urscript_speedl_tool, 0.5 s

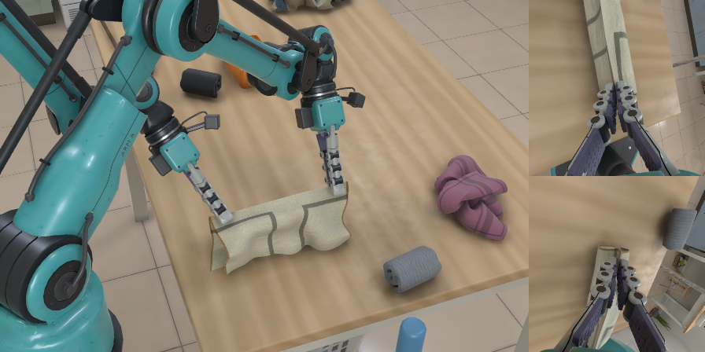R 123 852 973, 18 85 -50, 30 -53 -79, 2. L -83 852 900, 54 78 -32, 29 -53 -80, 2. Camera 937, -1 65 76, 100 1 0

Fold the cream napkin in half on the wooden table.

speedl(in_tool([0.002, -0.136, -0.002, 0.00, 0.00, 0.00]), a=5) # right
rq_move(244) # right
speedl(in_tool([-0.001, -0.136, 0.000, 0.00, 0.00, 0.00]), a=5) # left
rq_move(245) # left
